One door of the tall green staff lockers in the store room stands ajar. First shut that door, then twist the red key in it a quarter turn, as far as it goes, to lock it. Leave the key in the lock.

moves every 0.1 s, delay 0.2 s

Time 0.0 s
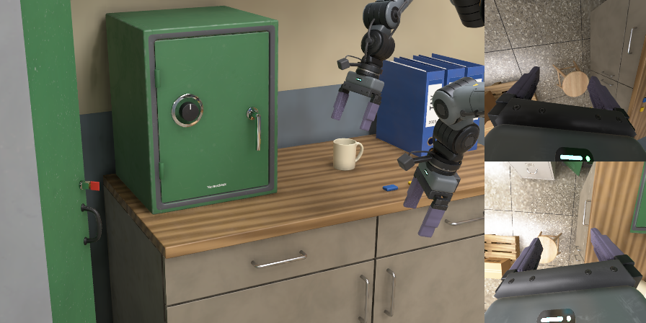C519 R571639727467593482439493579094e637536788 L592660616475595519490478597094e634572536

hold
R496499497499501501500
R489497493498503503500
R479495488497506506500
R471493483495508508500
R466492480494509509500
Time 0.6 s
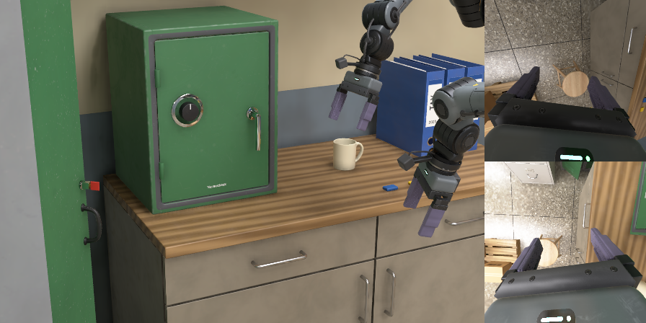C519 R568638725463591481441493581094e636537789 L592660616475595519490478597094e634572536

R463491478494510510500
R462491478494511511500
R462490478493511511500
R463490478493510511500
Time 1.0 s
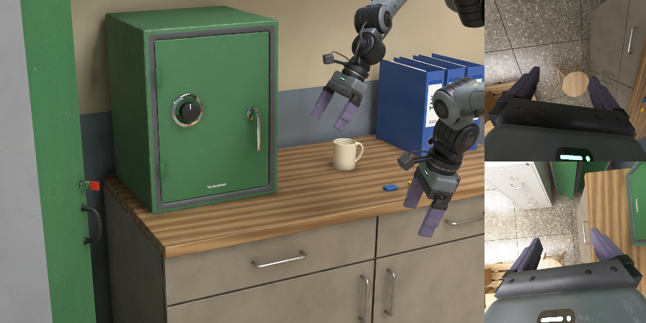C519 R555635717450584480453493588094e627543788 L592660616475595519490478597094e634572536

R463490478494510511500
R464491479494510511500
R467491481494510510500
R475493486495508507500
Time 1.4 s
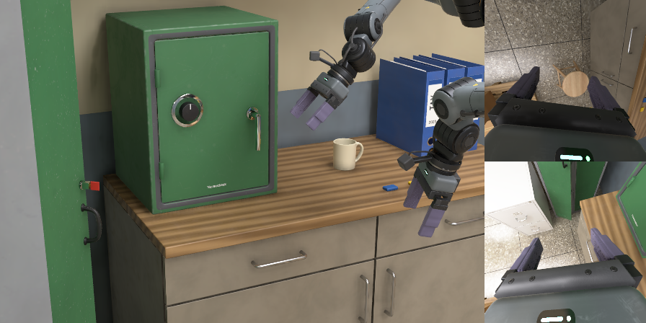C519 R536630707432571482471496596094e614550786 L592660616475595519490478597094e634572536

R482495490497505505500
R490497495499502503500
R497499498
R500500500500500501500
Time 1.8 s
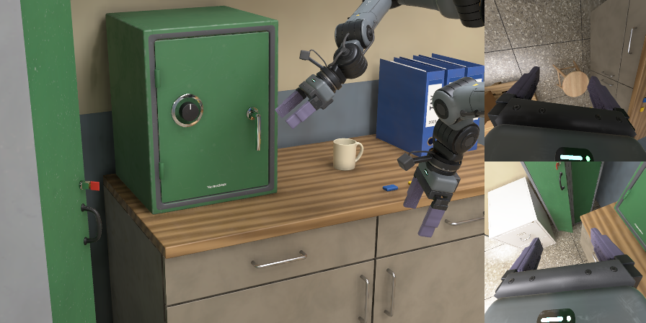C519 R526628701424563485481500598094e604557782 L592660616475595519490478597094e634572536

hold
hold
hold
B503500500
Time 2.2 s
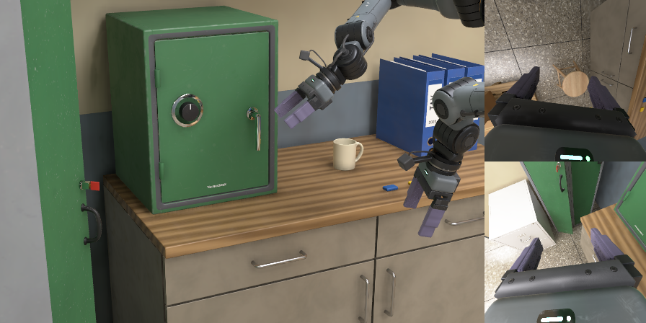C519 R525627701423562485481500598094e604557782 L592660616475595519490478597094e634572536

B510499500
B519498500
B528496500
B537495499
B545495499
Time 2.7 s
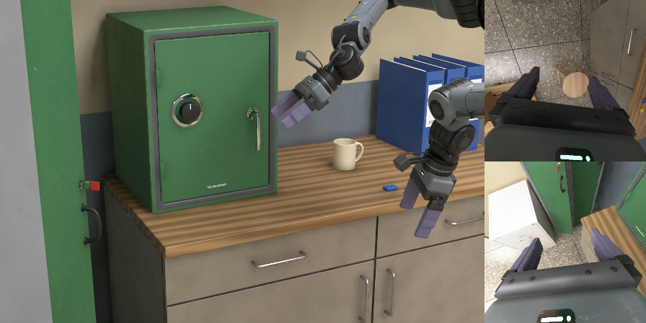C519 R521628700423562485481500598094e600557780 L588661614475595519490478597094e630573534

B552494500
B558493500
B562493499
B564492499
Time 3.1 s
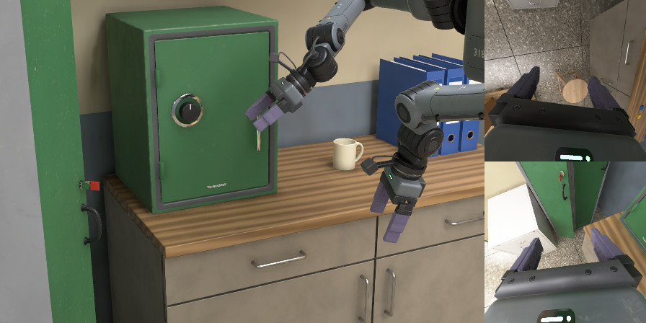C519 R503627694423562485481500598094e582557775 L569660609475595519490478597094e611572529

B566492499
B567492499
B566492499
B563493500
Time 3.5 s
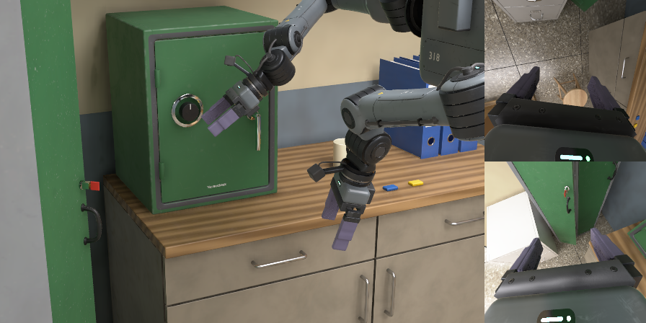C519 R479627686423562486481500598094e554557766 L545660601475595519490478597094e584572520

B559493500
B554493499
B548494499
B541495500
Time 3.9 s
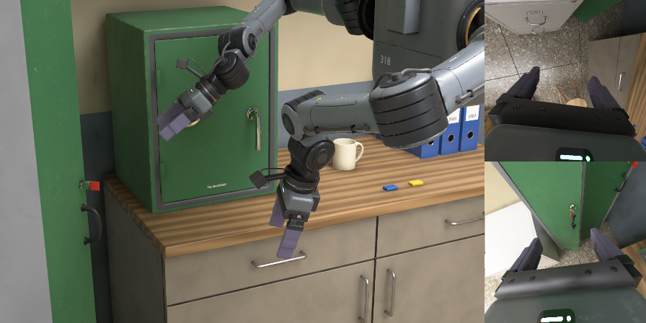C519 R448627677423562486482500598094e527557758 L514660591475595519491478597094e556572511

B533496500
B524497500
B515499500
hold
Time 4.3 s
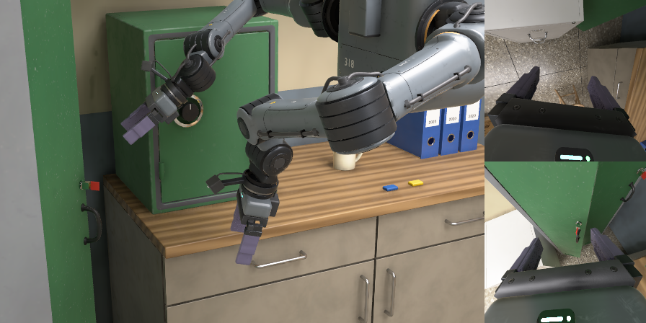C519 R430627671423562486482500598094e510557752 L496660586475595519491478597094e538572506

hold
hold
hold
hold
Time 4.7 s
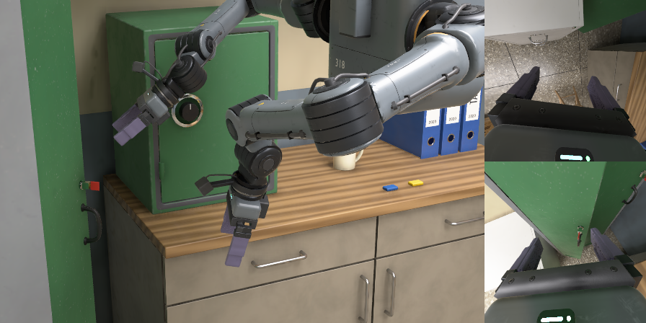C519 R427627670423562486482500598094e506557751 L493660585475595519491478597094e534572505

hold
hold
R495507495500500500460
R488515488500500499460
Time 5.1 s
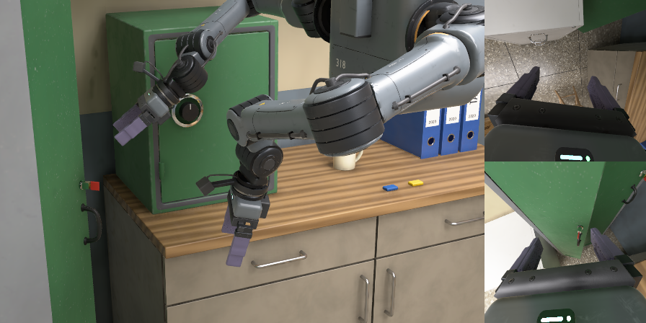C519 R427627670423562486482500598094e506557751 L493660585475595519491478597094e534572505

R481523482500500499460
R475529480500500499500
R471532481500500498460
R468530483500500498460
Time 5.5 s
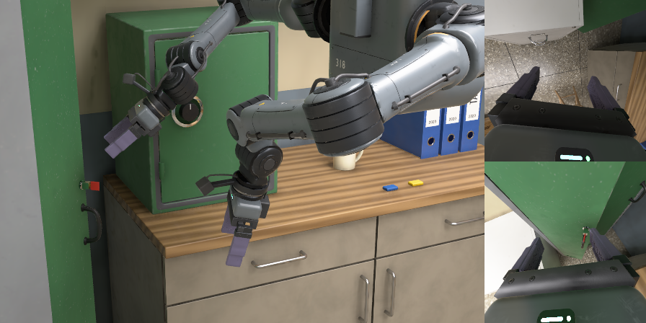C519 R420635664424563486482500598083e499562747 L493660585475595519491478597094e534572505

R468524491501500498465
R471518499501500498500
R476509504500499499500
R481502506500498500500
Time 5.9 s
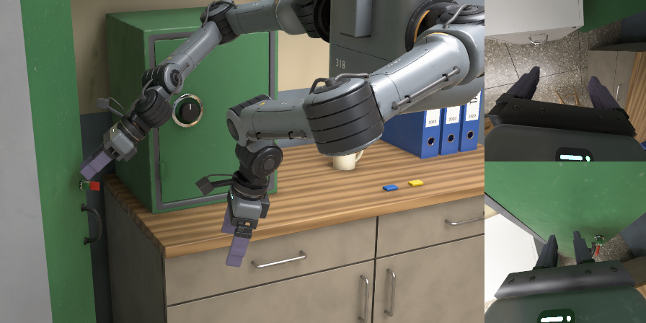C519 R407647659426566486482500598026e488572737 L493660585475595519491478597094e534572505

R481499506500496500500
R479500506500494500500
R479500504500494500500
R479499503500494500500
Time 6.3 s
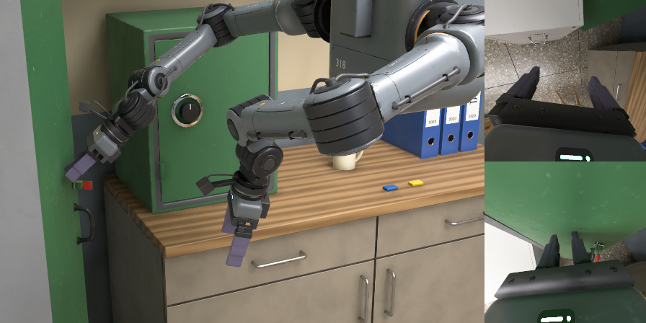C519 R397649661427566483477500597026e486573735 L493660585475595519491478597094e534572505

R479499501500494500500
R478500501500495500500
R480500499500495500500
R482500498500495500500
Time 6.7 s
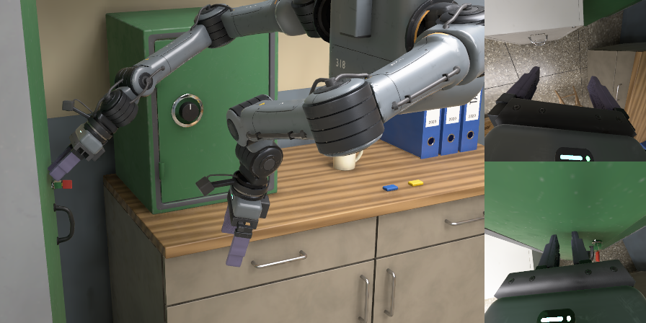C519 R388649662429566476468500595026e485574733 L493660585475595519491478597094e534572505

R484499498500496501500
R486499497500496501500
R489500497500497500500e494499493
R492500498500498500500e494497494
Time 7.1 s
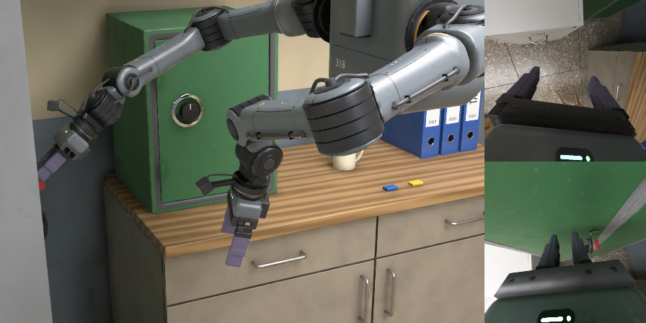C519 R380649661430566471462500592026e482575729 L493660585475595519491478597094e534572505

R495500499e497498497
Re500502499
hold
hold
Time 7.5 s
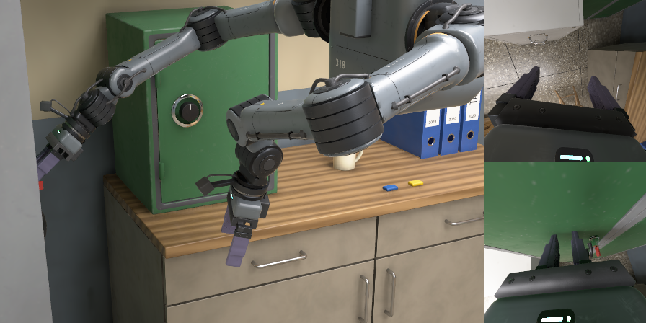C519 R377649661431566469459500591026e479575727 L493660585475595519491478597094e534573505

R506500504498500503500
R512500508496500507500
R517504514495500512500
R518506518493500515500
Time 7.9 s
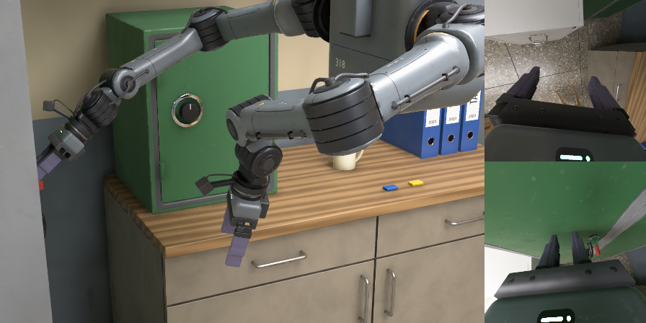C519 R378649662429563468459500591026e481575728 L493660585475595519491478597094e534572505

R516509522492499516500
R511510524493500517500
R507512524493500517500
R504513523492500517500
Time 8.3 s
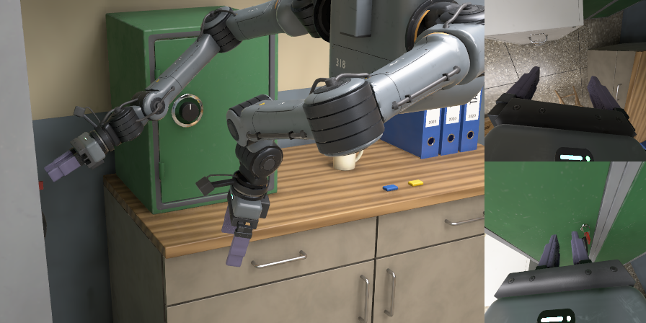C519 R386652670418543463459500591026e489577736 L493660585475595519491478597094e534572505

R500513520492500517500
R497512516493500517500
R496510511493500515500
R495507506494500512500
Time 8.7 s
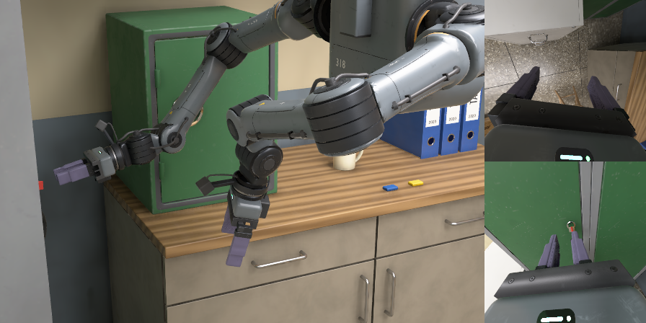C519 R387657680410517459459500591026e491587734 L493660585475595519491478597094e534572505

R493505501497500508500
R492505498
hold
R498501500
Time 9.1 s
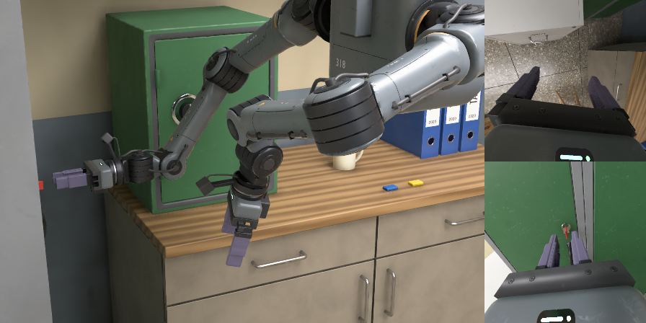C519 R384660682409500458458500591026e491601724 L493660585475595519491478597094e534572505

hold
hold
R494500497
R487500495
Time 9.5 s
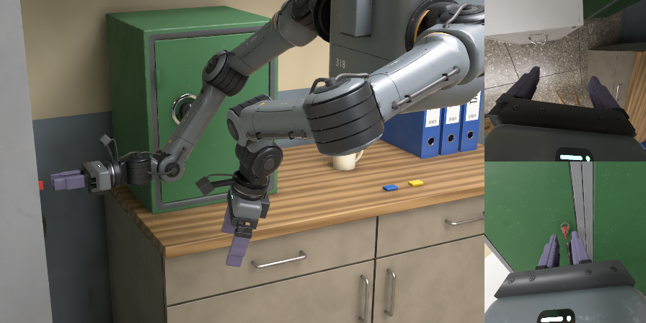C519 R383661682409500459459500591026e491602722 L493660585475595519491478597094e534572505

R483500493
R483501493500501500474
R486501494
R489500495
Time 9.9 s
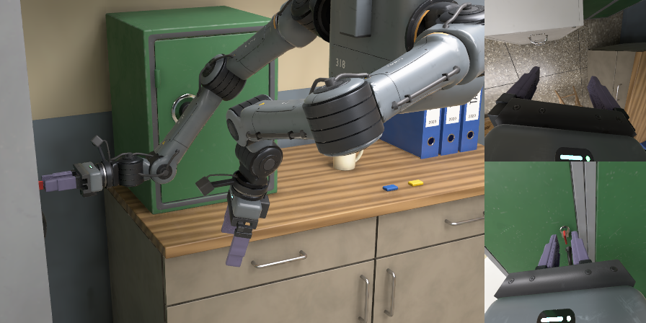C519 R377661679409500459459500591026e489604718 L493660585475595519491478597094e534572505

R494500498
hold
hold
hold
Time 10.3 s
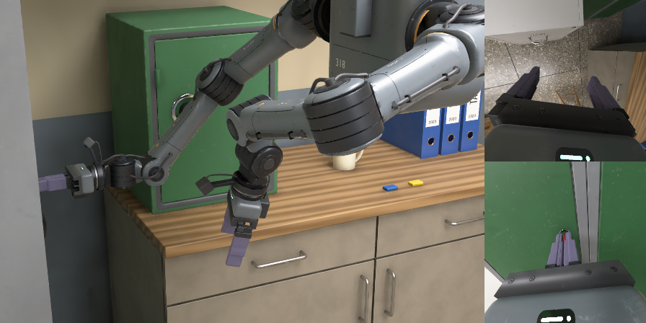C519 R374661677409500459459500591003e487606713 L493660585475595519491478597094e534572505

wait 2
R499500501492500496500
R499500501483500492500
R499500501473501488500
R499500501464501484500e502503501
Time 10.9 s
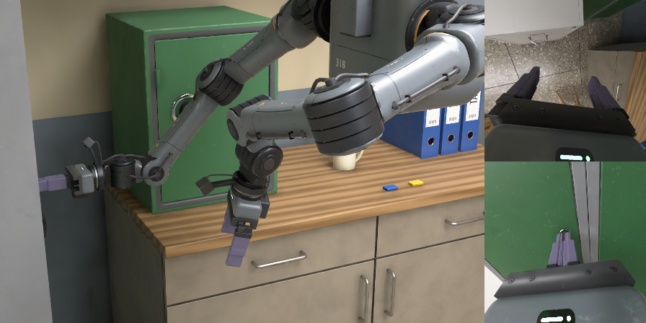C519 R374661677409500459459502591003e487606713 L493660585475595519491478597094e534572505

R499500501457501480500
R499500501454501479500
R499500501453500479500
R499500501453500479500
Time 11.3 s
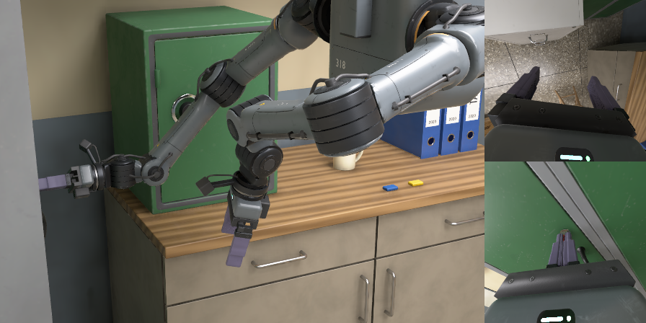C519 R374661677409500459467558574003e489607714 L493660585475595519491478597094e534573505

R499500501457501480500
R499500501463501483500
R499500501471501487500
R499500501479501490500
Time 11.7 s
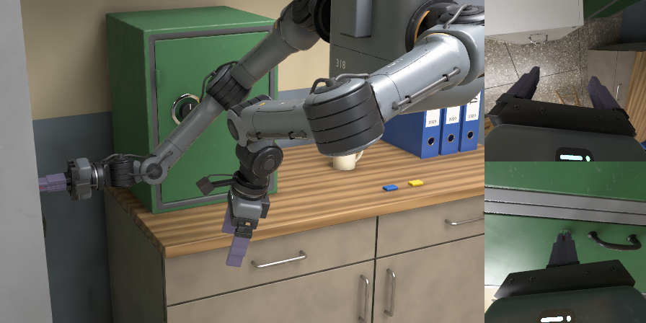C519 R374661677409500459489596524003e492610715 L493660585475595519491478597094e534573505

R499500501487500494500
R499500501494500497523
R499500501497501498500
hold
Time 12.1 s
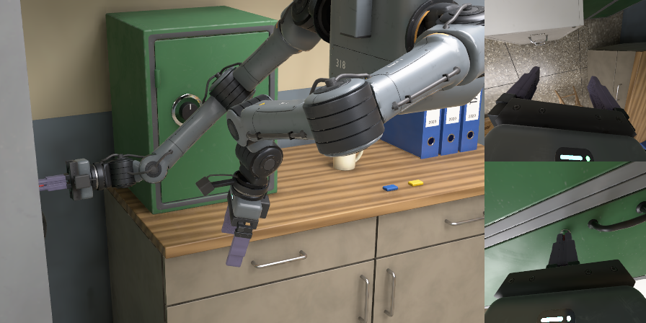C519 R374661677409500459507598483003e494612715 L493660585475595519491478597094e534573505

hold
hold
hold
hold
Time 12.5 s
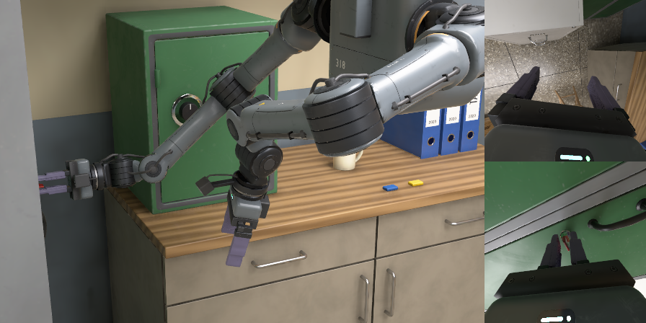C519 R373661678409500459509598480021e494612716 L493660585475595519491478597094e534573505

hold
R508500503
R516500507500500499540
R521501511502500497540
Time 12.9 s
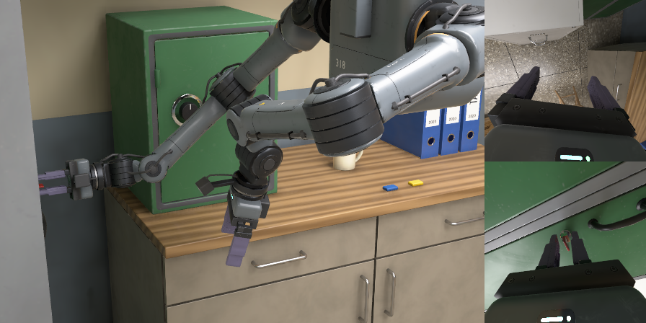C519 R373661678409500460509598480026e494612716 L493660585475595519491478597094e534573505

R522500511503500494540
R522500510504500490540e506469534
R522500510506499487540
R522498511507499485540
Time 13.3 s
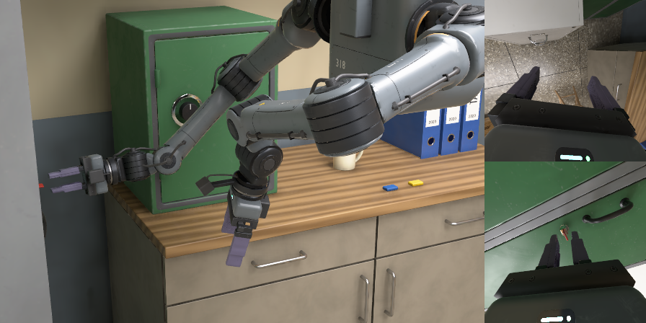C519 R382661681409506460514597482026e499607726 L493660585475595519491478597094e534573505

R524496511507500484540
R525493511507500484531
R524491510507499485500
R522489510507499486500
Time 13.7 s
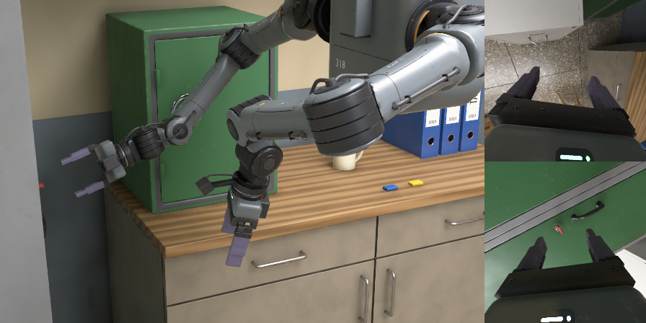C519 R392660686412529462535593491077e501589741 L493660585475595519491478597094e534573504

R521489510506500487500
R516490507504500490500
R510493504502500494500
R505497502501500497500
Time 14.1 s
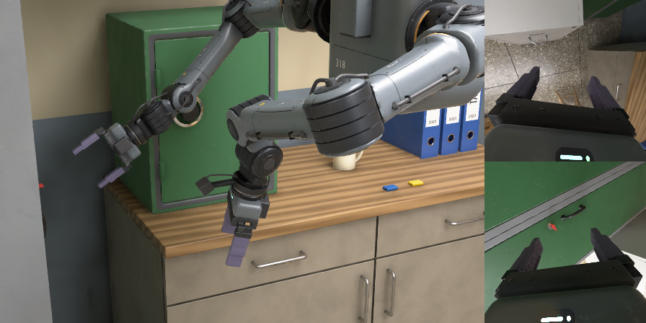C519 R403655691422553466556583501094e503569748 L493660585475595519491478597094e534573504

hold
hold
hold
hold
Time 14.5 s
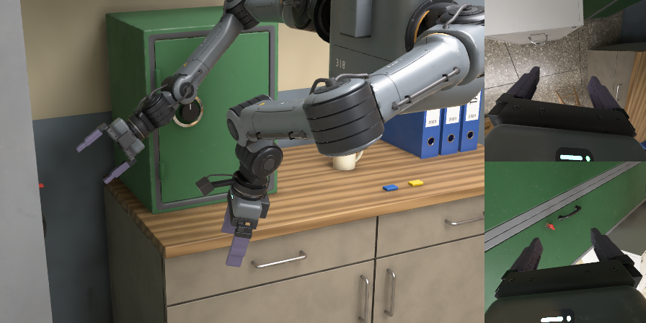C519 R406654692424556467559581503094e504564749 L493660585475595519491478597094e534573505

hold
hold
hold
hold
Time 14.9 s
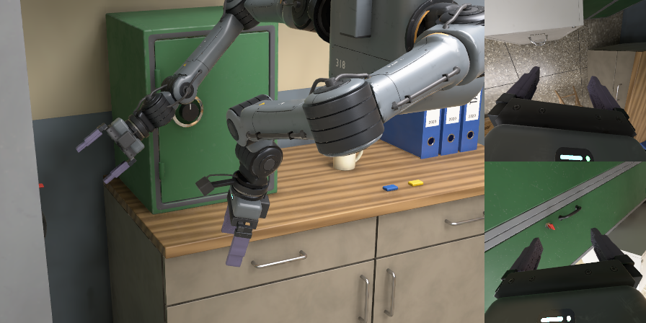C519 R405654692424556467559581502094e504564749 L493660585475595519491478597094e534573505

hold
hold
hold
hold
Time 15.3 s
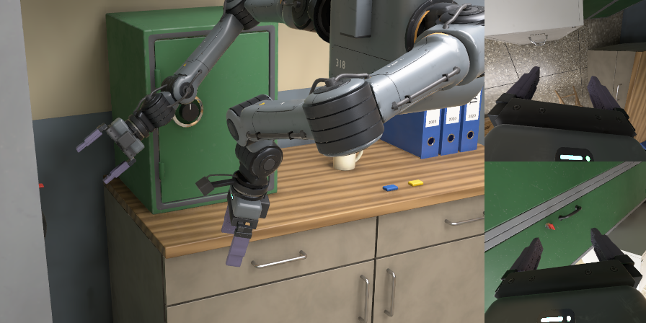C519 R405654692424556467559581502094e504564749 L493660585475595519491478597094e534573505

done
